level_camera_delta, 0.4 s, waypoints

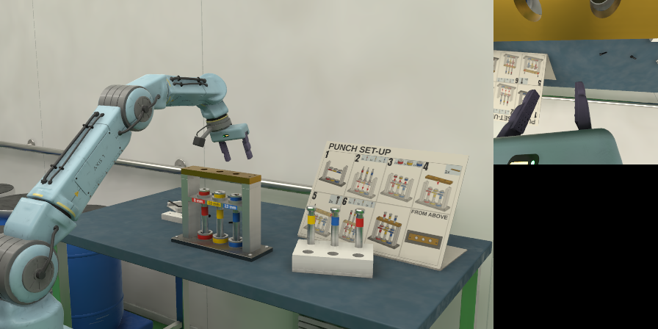R -51 260 1521, 27 95 15, -87 17 47, 60. Base. Camera 497, 0 18 98, 100 0 0

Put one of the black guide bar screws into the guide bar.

R500535531470431465500 B499500500
